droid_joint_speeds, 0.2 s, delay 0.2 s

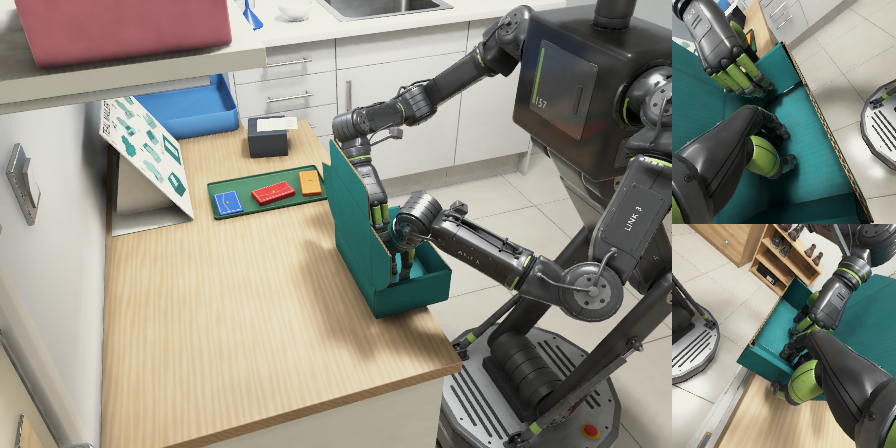R joints 35 35 -40 99 77 -81 -51, 425 -122 848, 0 -1 -100, -1 100 -1, 40, tips 15 24 124, 22 78 125, 4 79 125, -12 73 121, -27 73 109. L joints 39 22 -51 95 60 -77 -31, 431 27 820, -1 11 -99, -15 98 11, 24, tips 15 -28 124, 21 -67 125, 4 -66 125, -13 -66 121, -27 -69 109. Torso joints 436. Base. Camera 802 831 1589, -24 -78 -59, -95 31 -3

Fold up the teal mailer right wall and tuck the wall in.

[-0.01, 0.00, 0.00, 0.00, 0.00, 0.01, 0.00, 0.65, -0.001, 0.005, -0.001, -0.001, -0.032, 0.000, 0.000, -0.025, 0.000, 0.000, -0.002, 0.005, 0.000, 0.000, 0.000, 0.00, 0.00, 0.00, 0.00, 0.00, 0.00, 0.00, 0.67, 0.000, 0.000, 0.000, 0.000, 0.000, 0.000, 0.000, 0.000, 0.000, 0.000, 0.000, 0.000, 0.000, 0.000, 0.000, 0.000, 0.000, 0.000, 0.00]
